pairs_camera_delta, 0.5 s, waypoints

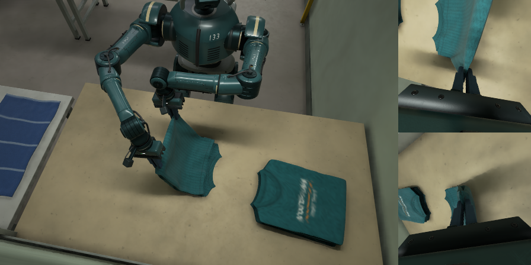R -153 119 985, 27 64 72, -93 -3 37, 6. L -100 -67 1086, 16 58 80, -96 -9 26, 7. Base. Camera 1934, 1 -48 -88

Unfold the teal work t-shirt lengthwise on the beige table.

R: position x=+1 y=-27 z=-52 rotation rx=-1.8 ry=-1.0 rz=+2.3 grip=-6 | L: position x=+6 y=-28 z=-51 rotation rx=-1.5 ry=-2.7 rz=+2.8 grip=-7 | base forward=+0 left=+0 turn_left=+0.0
